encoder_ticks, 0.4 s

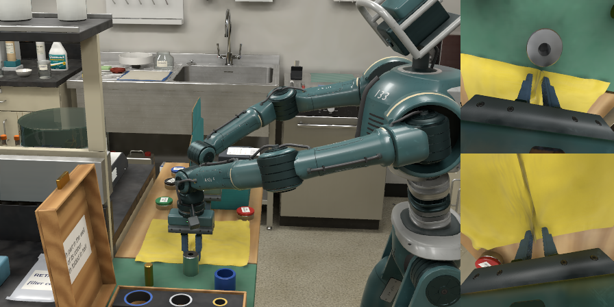R joints 79 11 -105 54 87 -73 -49, 570 -110 14, 1 -9 -100, 100 7 1, 20. L joints 79 14 -104 56 90 -70 -46, 566 104 14, 0 0 -100, 100 0 0, 20. Torso joints 473. Base. Camera 339 1445 760, 9 -94 -33, -100 -10 1
2947,2177,852,2660,3037,1217,1492,20,2945,2206,861,2688,3077,1254,1522,20,473,0,0,2048

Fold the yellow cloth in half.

2942,2175,851,2653,3033,1224,1490,6,2941,2207,860,2687,3075,1256,1522,6,472,0,0,2048
